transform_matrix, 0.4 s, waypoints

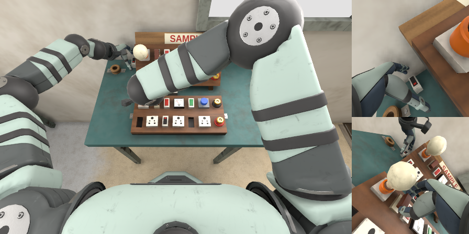R 452 78 73, 1 0 -100, 100 0 1, 32, tips 13 17 104, 20 61 105, 5 61 105, -8 36 47. L 685 210 50, 7 -39 -92, -100 -1 -7, 81, tips 13 11 103, 18 -96 101, 3 -93 105, -8 -34 55. Base. Head 0 63. Camera 118 2 571, 45 0 -89, 0 -100 0
right matrix: 0.001 1.000 0.014 0.452 1.000 -0.001 -0.004 0.078 -0.004 0.014 -1.000 0.073; gripper: 0.032; thumb: 0.013 0.017 0.104; index: 0.020 0.061 0.105; middle: 0.005 0.061 0.105; ring: -0.008 0.036 0.047
left matrix: -0.018 -0.997 0.071 0.685 -0.922 -0.011 -0.387 0.210 0.386 -0.072 -0.919 0.050; gripper: 0.081; thumb: 0.013 0.011 0.103; index: 0.018 -0.096 0.101; middle: 0.003 -0.093 0.105; ring: -0.008 -0.034 0.055
base: 0.000 0.000 0.000
head: -0.001 1.100

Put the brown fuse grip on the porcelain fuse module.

right matrix: 0.000 1.000 0.014 0.451 1.000 0.000 -0.004 0.080 -0.004 0.014 -1.000 0.071; gripper: 0.017; thumb: 0.017 0.049 0.092; index: 0.018 0.043 0.100; middle: 0.004 0.045 0.099; ring: -0.008 0.035 0.047
left matrix: -0.018 -0.997 0.071 0.685 -0.922 -0.011 -0.387 0.210 0.386 -0.072 -0.920 0.050; thumb: 0.013 0.010 0.104
